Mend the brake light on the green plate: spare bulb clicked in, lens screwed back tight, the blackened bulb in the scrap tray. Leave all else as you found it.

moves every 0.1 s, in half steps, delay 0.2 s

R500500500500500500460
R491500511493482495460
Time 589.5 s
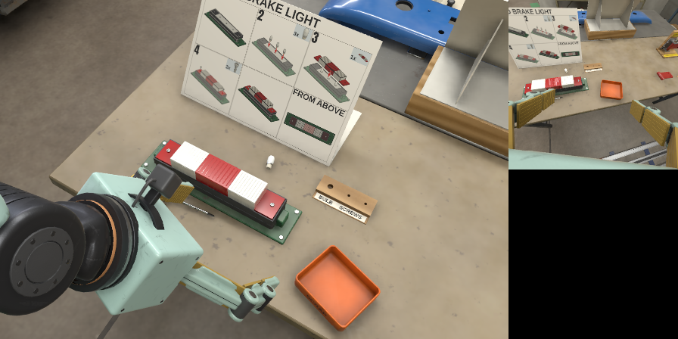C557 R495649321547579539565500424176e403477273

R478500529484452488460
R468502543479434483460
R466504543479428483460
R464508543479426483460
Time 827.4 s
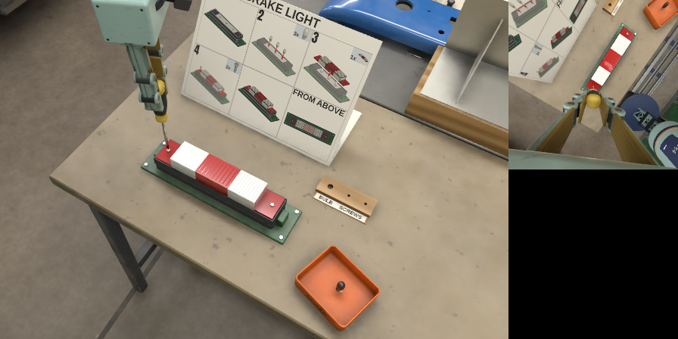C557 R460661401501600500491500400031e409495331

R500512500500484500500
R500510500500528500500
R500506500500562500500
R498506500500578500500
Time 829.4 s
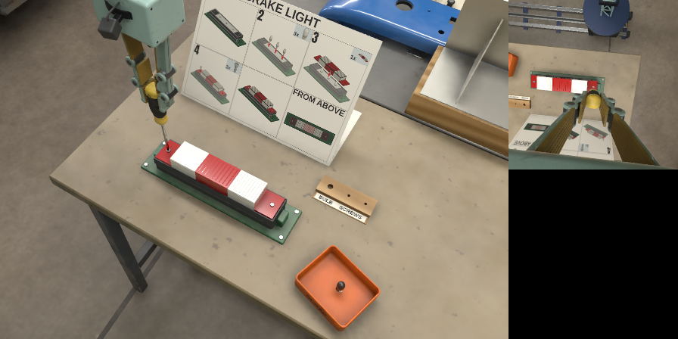C557 R460663401500600498421501561031e410497333

R500506500502586500500
R500506502502586500500
R500506502502584500500
R500506500502584498500
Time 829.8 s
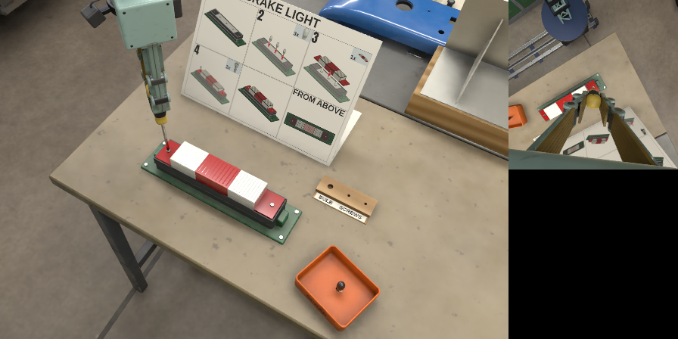C557 R460663401499600499472501596031e411497333

R502506500502586498500
R502506500502586500500
R502506500502586500500
R500506500502584498500
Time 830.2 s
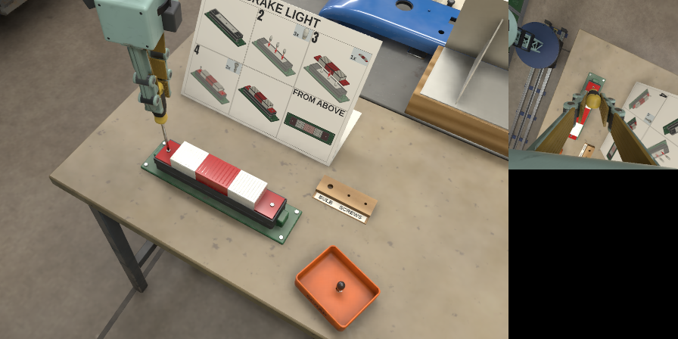C557 R460663401499600499533501594031e411497333

R500506500500584498500
R500506500500584498500
R500506498502584498500
R500506498502582498500
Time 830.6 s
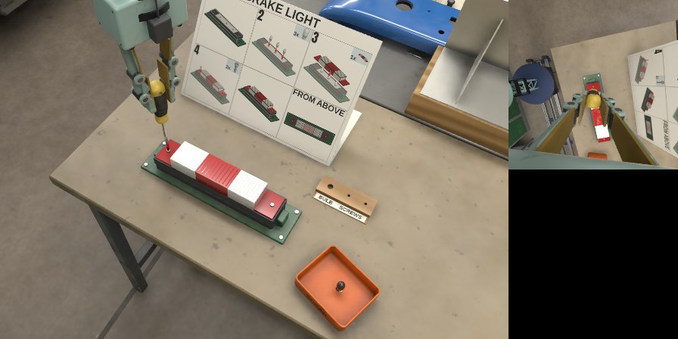C557 R460663401499600500582501558031e411497332

R500506500502558498500
hold
R500506500500506498500
hold
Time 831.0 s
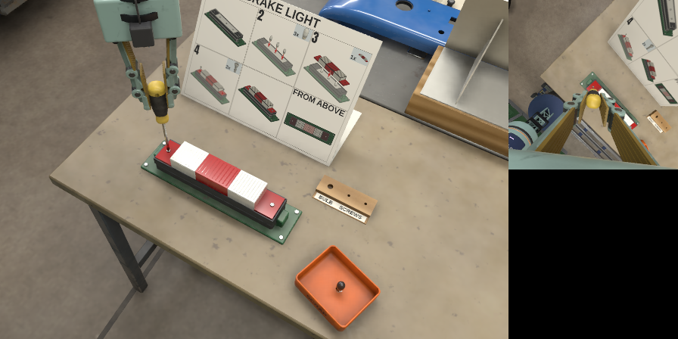C557 R460663401499600500599501513031e411496332

hold
R500496498
R500490500502494498500
R500488500500466498500
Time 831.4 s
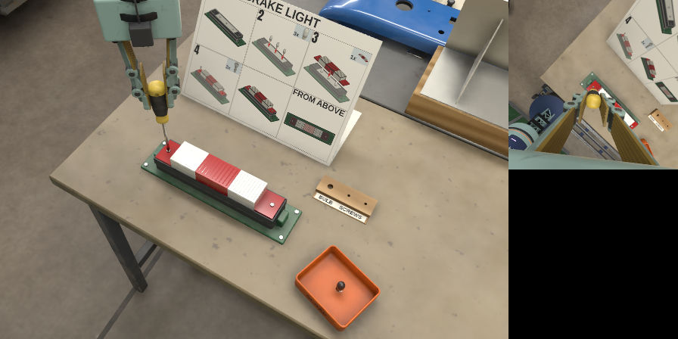C557 R460663401499600500599501512031e411496332

R500494500500436500500
R500500502500422500500
R500500502500420500500
R500498502500418500500
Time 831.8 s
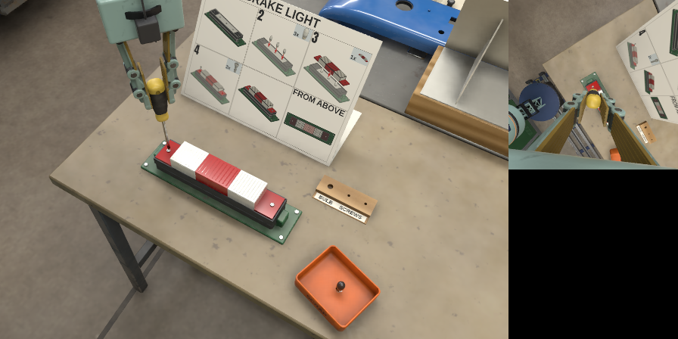C557 R460661401500600501590500543031e410496331

R500500500500418500500
R500500500500418500500
R498500500500418500500
R498500500498416500500
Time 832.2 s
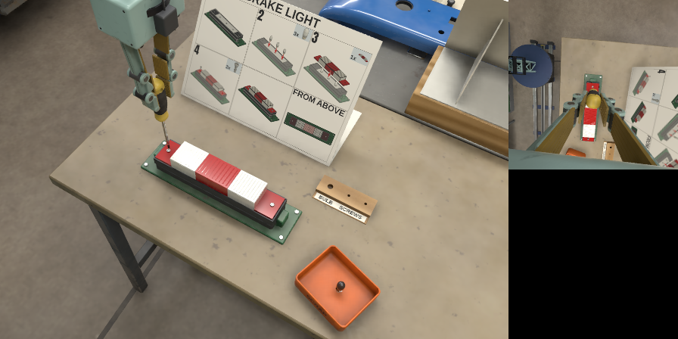C557 R460661401499600501549500587031e410496331

R500500500500416500500
R500500502500416500500
R500498500500418500500
R498500500500418500500
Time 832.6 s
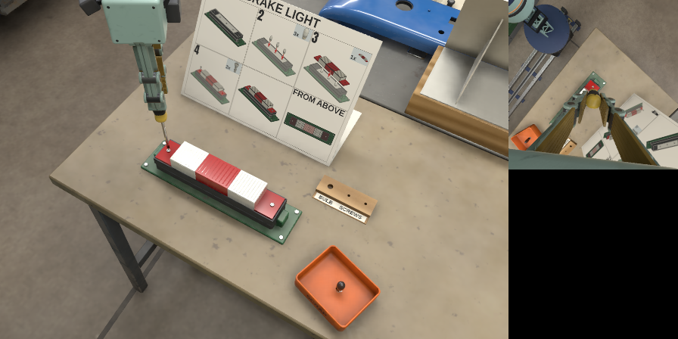C557 R460661401499600500489500599031e410496332

R498500500500416500500
R498500500500416500500
R500498500500418500500
R500498500500418500500
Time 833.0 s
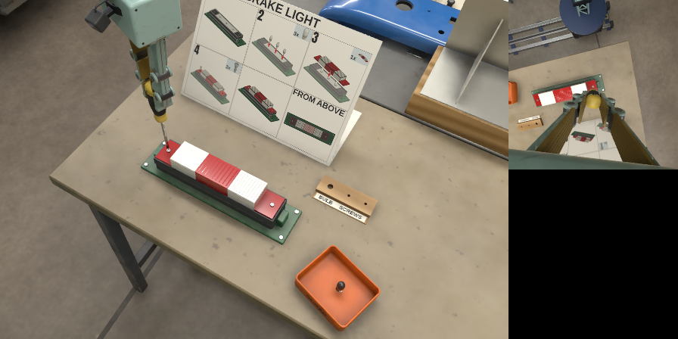C557 R460661401500600499433500574031e410496332

R500500500500416500500
R500500500500416500500
R500500498500418500500
R498500498500418500500
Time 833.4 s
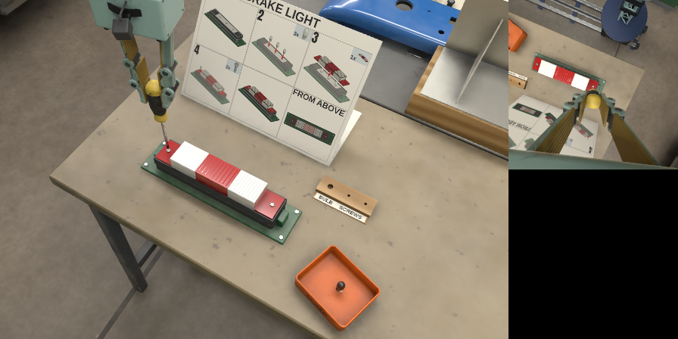C557 R460661401500600499402500521031e409496332

R498500498500416500500
R500498498500418500500
R502498498500418500500
R502500500500420500500
